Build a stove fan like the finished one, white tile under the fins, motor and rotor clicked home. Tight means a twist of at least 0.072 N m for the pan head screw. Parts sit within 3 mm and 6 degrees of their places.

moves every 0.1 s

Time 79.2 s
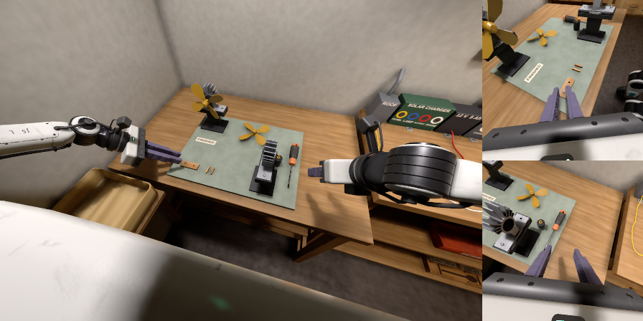C553 R558606322501584553600500499056e625543252 L443626350567571521530500405017e370539278 E515553

L506506501
L509510502
L510511502
L507510502
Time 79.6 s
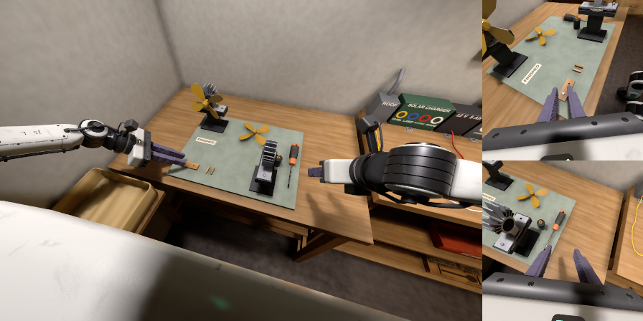C553 R558606322501585553600500499056e625543252 L446630350567571521530500405023e371541281 E515553

L504507501501500499500
L502504501
L501502500500500500500
hold
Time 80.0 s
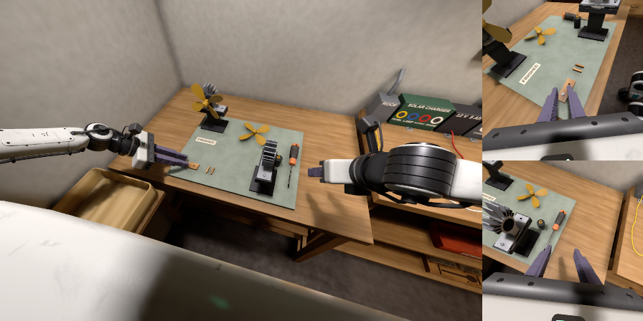C553 R558606322501584553600500499056e625543252 L448632351568570522530500405023e372542282 E515553

L500500500
hold
hold
L500500500500500500476
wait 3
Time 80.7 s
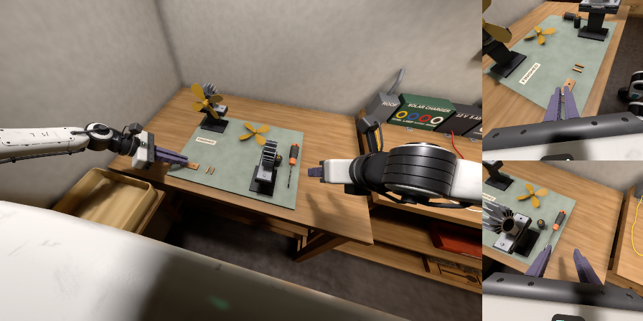C553 R558606322501584553600500499056e625543252 L447632351568570521530500405008e372541283 E515553

hold
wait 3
L500494501
L501487501500502500500
L505475504500506500500
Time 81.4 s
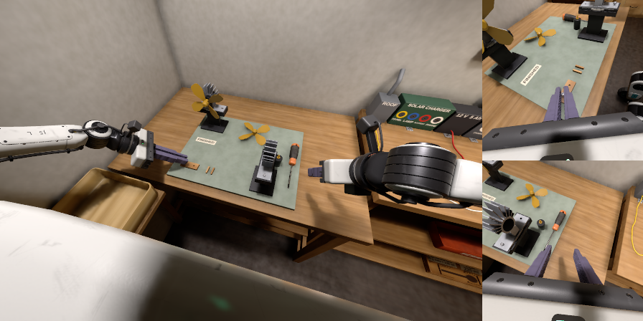C553 R558606322501584553600500499056e625543252 L448630351568570521529500404007e372541282 E515553

L511466507500510500500
L519462509500514500500
L527462509500517500500
L535466507500518500500
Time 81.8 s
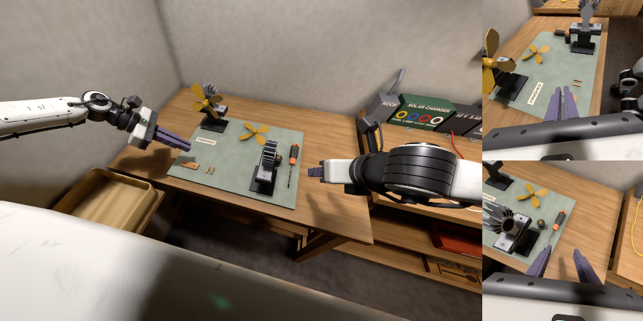C553 R558606322501584554600500499056e625543252 L455614355571570507510500400007e375539288 E515553

L541471505500518500500
L545476503500517500500e530492537
L548480502500517500500
L549484500500517500500
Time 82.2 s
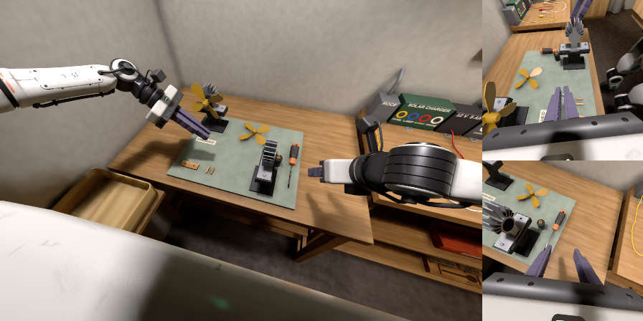C553 R558605322501584553600500499056e625543252 L474603356570571488483500402007e388536303 E515553

L549487498500517500500
L549490496501517500500
L550493495501517500500
L550496493500517500500
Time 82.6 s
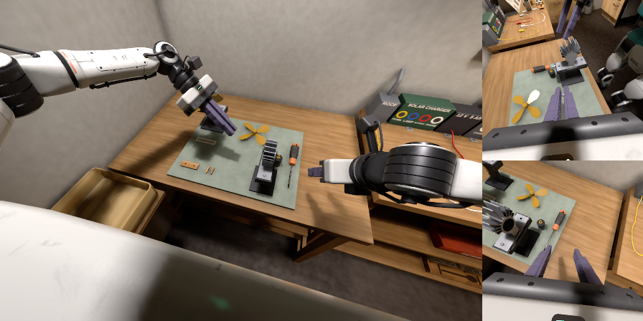C553 R558605322501584553600500499056e625543253 L496598355564571470457500410007e408536317 E515553

L549499491500518500500e560502521
L547502487500517499500e559503516
L543507483501516500500
L531511483501513500500
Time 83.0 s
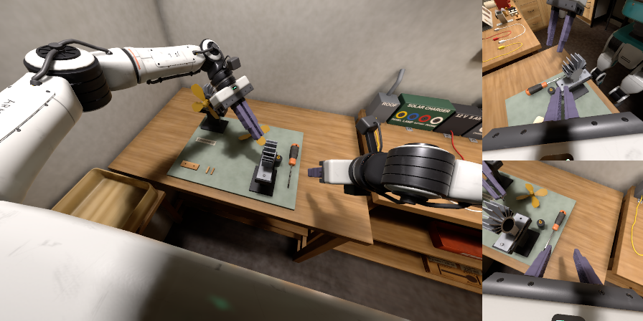C553 R558606322501584553600500499056e625543253 L516599349554571454435500424007e433538323 E515553

L519512487500508500500
L508509493500504500500
L503505497
L500503499
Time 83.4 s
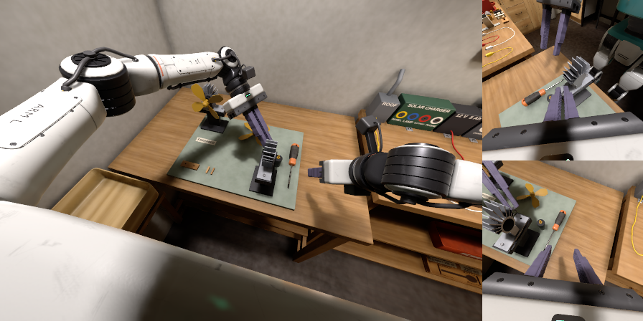C553 R558606322501585553600500499056e625543252 L522603346550571450429500430007e440541324 E515553

hold
hold
L500500501
hold
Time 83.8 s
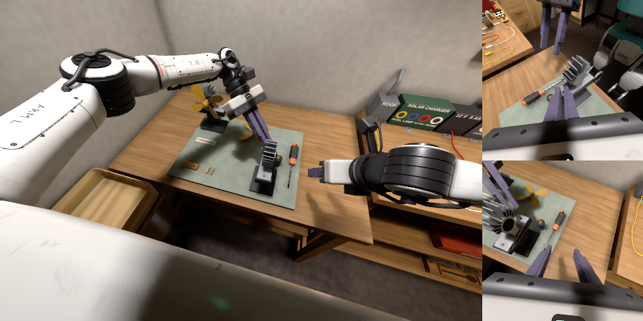C553 R558606322501584553600500499056e625543252 L521604346550571450429500429007e440541324 E515553

hold
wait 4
L502501497
L504502495500501499500
L506503494
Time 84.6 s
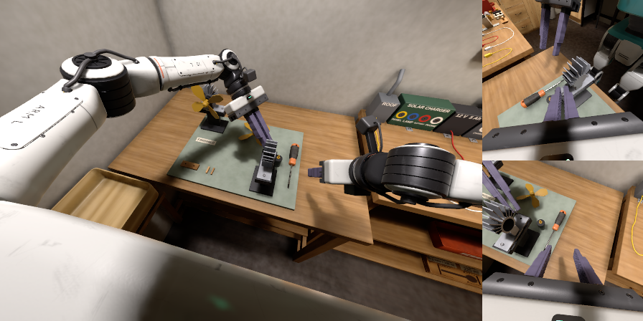C553 R558606322501584553600500499056e625543252 L523604344550571450429501430007e440541324 E515553

L506503493499500499500
L504503495
L502504498
L501503500
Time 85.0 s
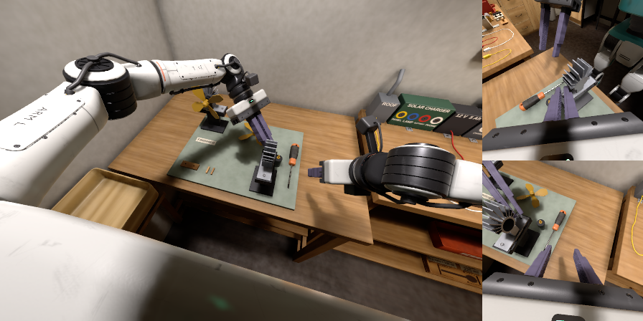C553 R558606322501584553600500499056e625543252 L524606343550570449429500430007e440542323 E515553

hold
hold
hold
L500502500
L500503500
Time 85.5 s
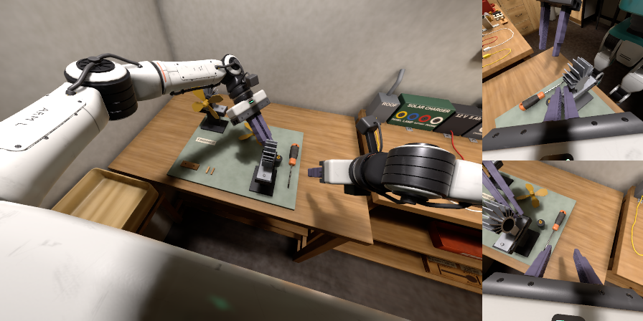C553 R558606322501584553600500499056e625543252 L524606343550570449429500430007e440543323 E515553

L500504500
L500505500
L500505500
L500504500
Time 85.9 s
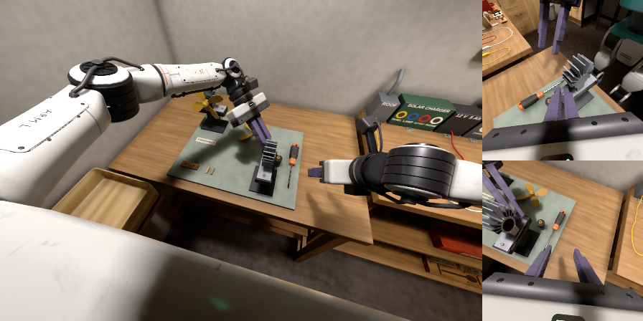C553 R558606322501584553600500499056e625543252 L524608343550570449429500430007e441544323 E515553

L500503500
hold
hold
L500500500500500500510
hold
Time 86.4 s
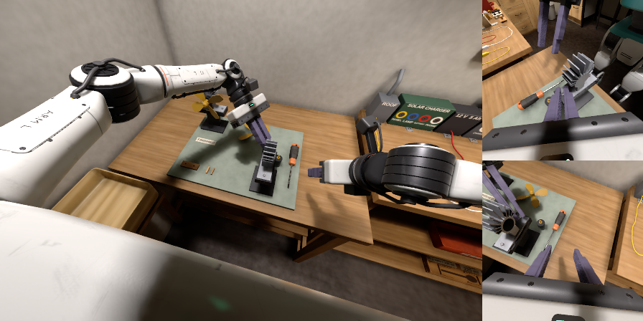C553 R558606322501584553600500499056e625543252 L524609343550570449429500430007e441544323 E515553

hold
hold
hold
hold
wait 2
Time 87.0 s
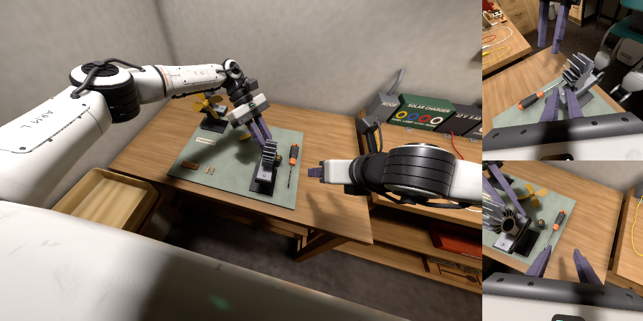C553 R558606322501584553600500499056e625543252 L524609343550570449429500430017e441544323 E515553

R498501508498502500487 L498496501
R495502517496504500500 L496492503
R492504528493506501500 L490491506
R490506535491508502500 L483491508
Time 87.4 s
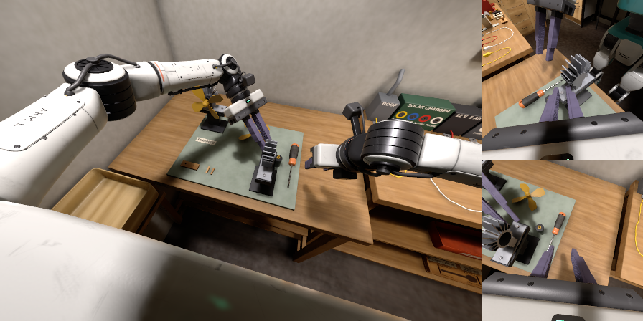C553 R556607331503589546600501491043e620543260 L521606344550570449429500430017e439543323 E515553

R489509538491509502500 L476494509
R488512539491509501500 L473497508
R489518536490509501500 L478499505
R491524531491509502500 L487499503
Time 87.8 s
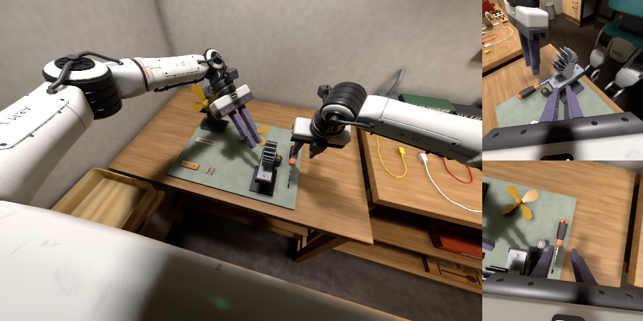C553 R551614346507595531597500478043e605545276 L511604347551570449429500430017e433542323 E515553

R494526521493508501500 L495500501
R497524512496505501500 L498500501
R499517506498503500500
R501508503
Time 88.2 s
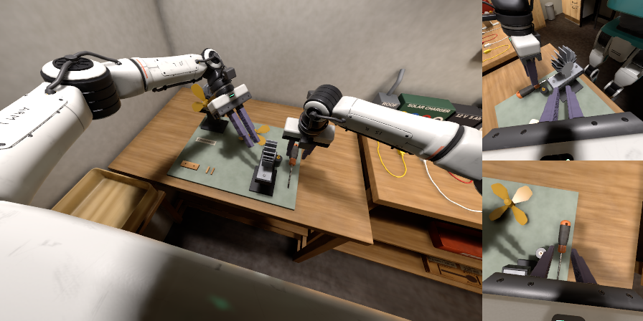C553 R549622352508597524596499471043e596549281 L510604348550570449429500430017e432542323 E515553

R500503501500500500500
hold
hold
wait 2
R501504501
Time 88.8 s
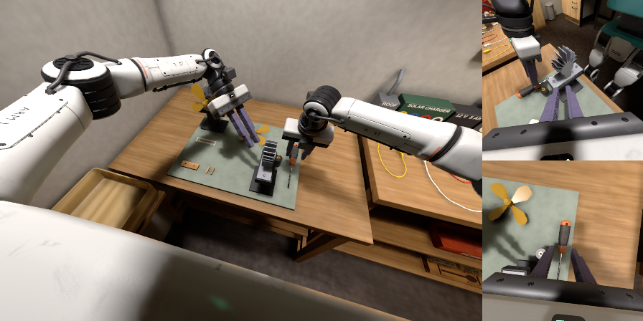C553 R549623352508597524596500471043e596549281 L510604348550570449429500430017e432542323 E515553

R501509502
R501515503
R501518504501500500500
R501519504
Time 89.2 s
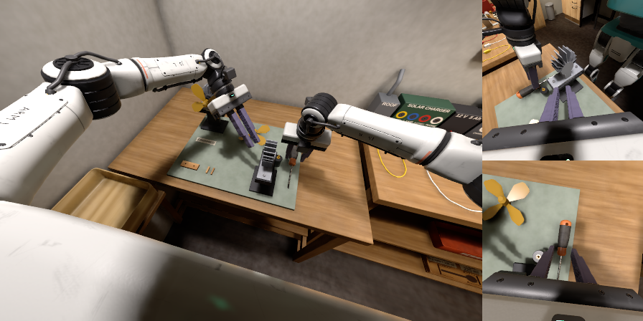C553 R550628353508597524596500471043e595552281 L510604348550570449429500430017e432542323 E515553

R501518504
R500514503
R500510501
R501506500
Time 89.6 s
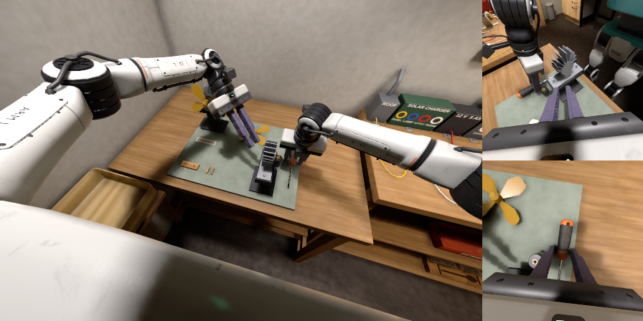C553 R550635354508597525596500471043e593555281 L510604348550570449429500430017e432542323 E515553

hold
R500501501
hold
R500500500
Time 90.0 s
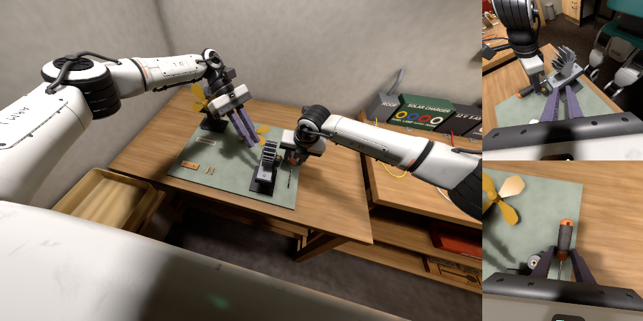C553 R550636354508596525596500471043e593556281 L510604348550570449429500430017e432542323 E515553

hold
hold
hold
R500500500500500500460
R500500500500500500460
R500500500500500500460
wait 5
R500500500500500500460
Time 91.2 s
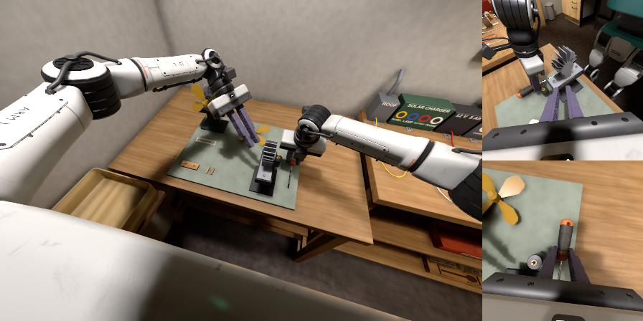C553 R550636354508596525596500471028e593556281 L510604348550570449429500430017e432542323 E515553

R500500500500500500490
R500500500500500500490
R500500500500500500490
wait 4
R500494500 L499494497503502500539
R500488500501499501500 L499487494506505499500
R499480501503496502500 L498479491508508498500e487481499
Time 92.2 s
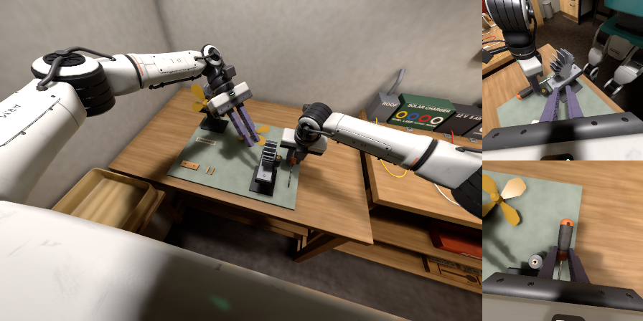C553 R550634354508596525596500471027e594555281 L510603347549571450427502432017e430540323 E515553

R498475501505492503500e518486493 L498474489510510497500
R497472501508489505500 L498470488512511497500
R496471500509487506500 L498469487513511497500
R495471500510486506500 L498468487513512497500
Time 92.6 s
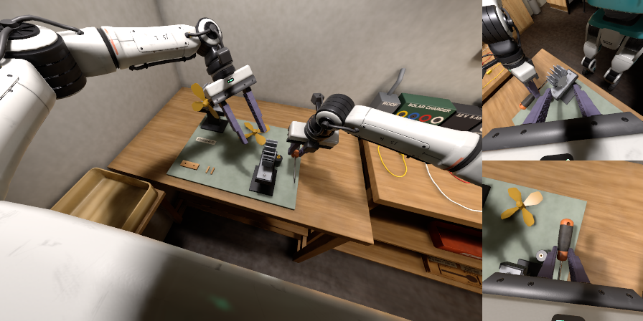C553 R549621354496593537599509487027e603549276 L509589341545578456417518447056e423530321 E515553

R495471500511485506500 L498468487513512497500
R494472498511485506500 L498469487513512497500
R493472497510485506500 L499469487512512497500e490478493
R492472496510485506500 L499468487512512497500
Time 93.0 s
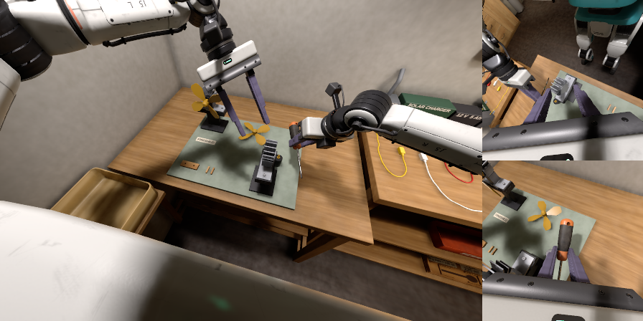C553 R546609354478585548598518512027e613547268 L509575336541584465411530467056e417521319 E515553

R493472495511485506500 L499468487512511497500
R492473493511485506500 L499469486513511497500
R490473491510485506500 L499469487513512497500
R489473490510485506500 L499469487512512497500
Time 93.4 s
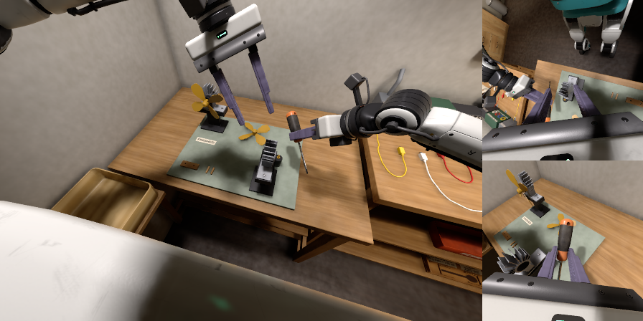C553 R543598351462575554591522534027e620547259 L508563331540588474408538487056e414513316 E515553

R489474488511485506500 L500469486512512497500
R488475486511485506500 L501469485513512498500
R487476485511486506500 L503472485512511498500e498482492
R486478484510485506500 L505482487510509498500
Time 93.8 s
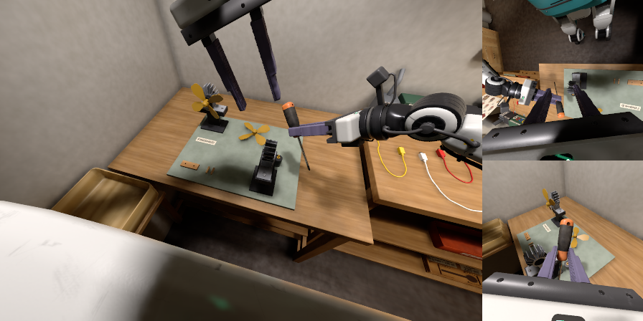C553 R537586345442560554578522559027e625548251 L509548324540591486410542514056e412506312 E515553

R485480482510485506500 L506493490507507498500
R485481481511485506500 L505500494
R485483479511485506500 L503502497501501499500
R485485477511485506500
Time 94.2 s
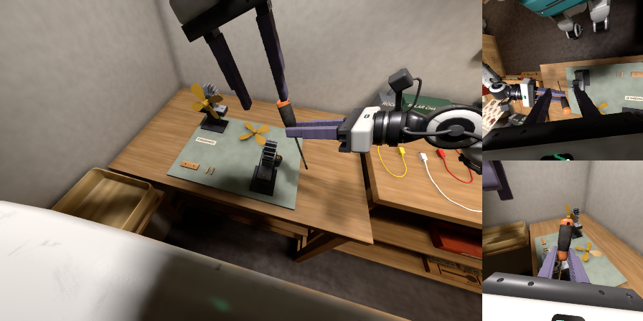C553 R531578336425546548560517578027e627551245 L511547321541591489412542523056e412505312 E515553

R484486476511485506500 L500501500500500500500
R483488476511484506500 L500500500
R483490475511484506500
R484493476510485506500
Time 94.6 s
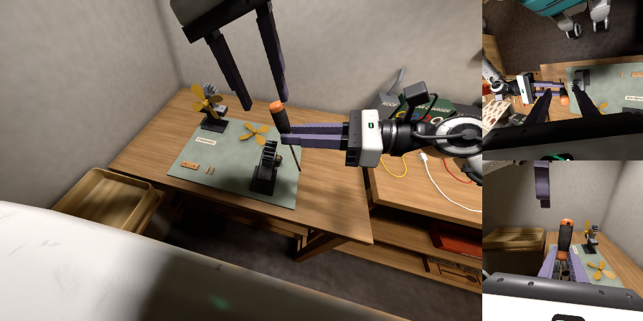C553 R525573327413533537542509590027e627559241 L511547321541591489412542523056e412505312 E515553

R486495478509487505500
R490496484507491504500
R494498490504495502500
R497499496502497501500
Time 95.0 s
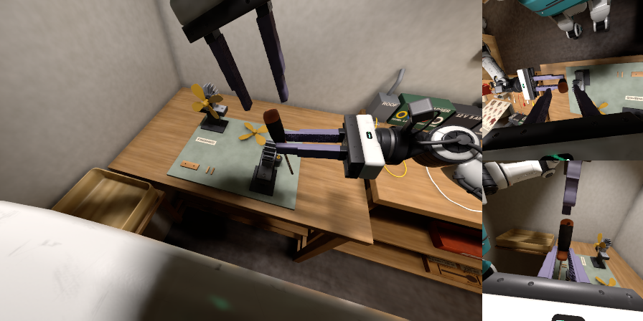C553 R520571319406523526527501596027e625564240 L511547321541591489412542523056e412505312 E515553

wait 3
R500500500
hold
hold
L502504499
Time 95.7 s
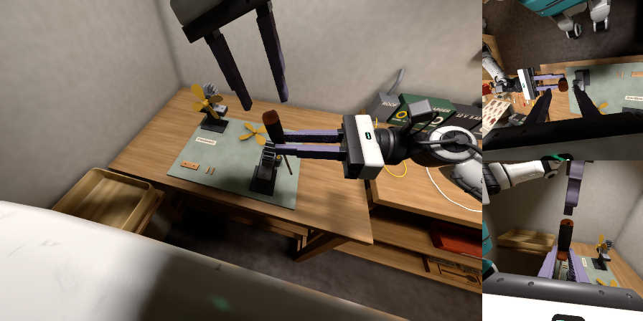C553 R519571318406523524525500597027e625565240 L511547321541591489412542523056e412505312 E515553

L504509499500501500500
L506515499
L508519498
L509522497
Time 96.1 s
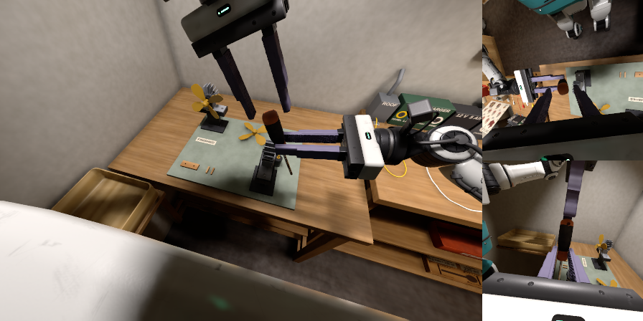C553 R519571318406523524525500597027e625565240 L513552320541591489412542524056e414507313 E515553

L509522497
L509522498
L509519498
L506514498e505501502
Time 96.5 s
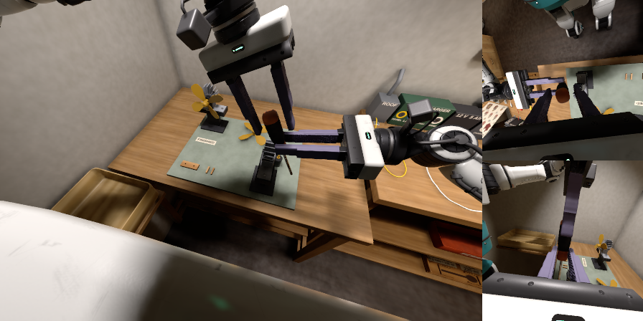C553 R519571318406523524525500597027e625565240 L517561319541591489412542523056e416510315 E515553

L504508499
hold
L500501500
hold
hold
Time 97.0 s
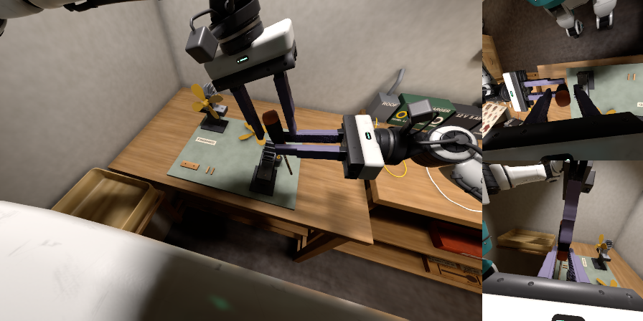C553 R519571318406523524525500597027e625565240 L518564319541591489413542524056e417510316 E515553

L500500500500500500460
L500500500500500500460
L500500500500500500460
hold
L500500500500500500460
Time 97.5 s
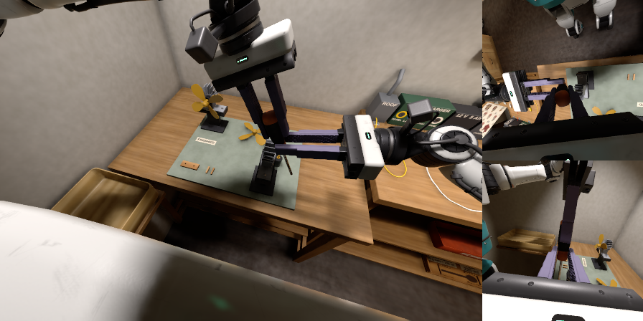C553 R519571318406523524525500597027e625565240 L518565319541591489412542524029e417510316 E515553

L500499500500500500490
R500500500 L500499500500500500490
L500500500500500500490
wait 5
R500500500500500500529
hold
hold
hold
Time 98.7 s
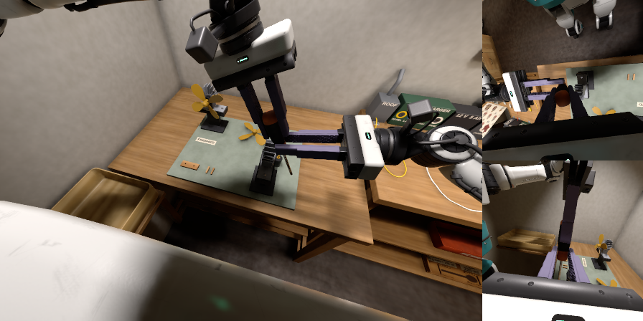C553 R519571318406523524525500597036e625565240 L518565319541591489412542524028e417510316 E515553

hold
hold
hold
hold
R505499499 L500500501500499503500
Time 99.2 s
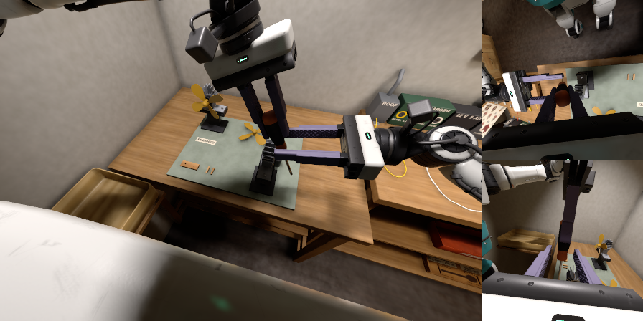C553 R519571318406523524525500597056e625565240 L518565319540591489412542523028e417510316 E515553

R510498497 L499500502501498507500
R516496496 L500500502503498511500
R520495494 L499500503504498513500
R521495494 L498500504504497515500
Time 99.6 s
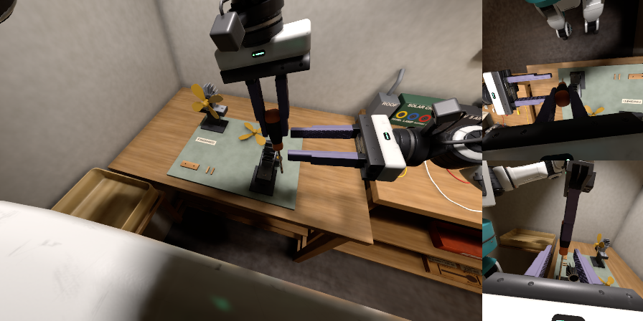C553 R526569317406523525525500597056e627563236 L518565320527596493407528522028e425505316 E515553

R519495495 L498501504504497516500
R514497497 L499502504504497515500
R509499498e504494494 L499504503503497513500
L498507502502498509500
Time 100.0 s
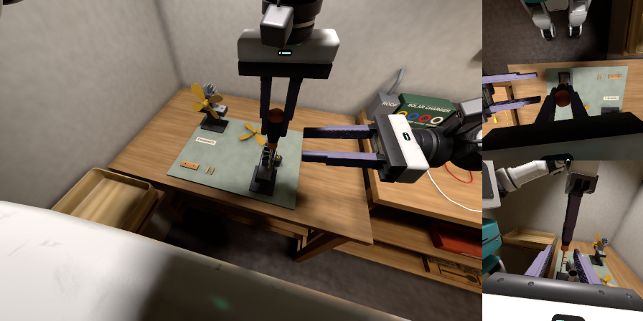C553 R532568315406523524525500597056e629561232 L517566321503600499402503518028e439500315 E515553

L498509501501499505500
L499507501
R500499500 L500504500
L500502500
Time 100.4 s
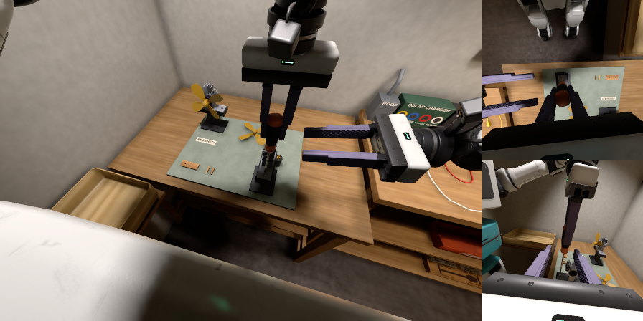C553 R532567315406523524525500597056e629560232 L517569322500600500402500518028e442500315 E515553

L500501500
hold
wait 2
L501503500e502497498
L501506501501500500500e502498499
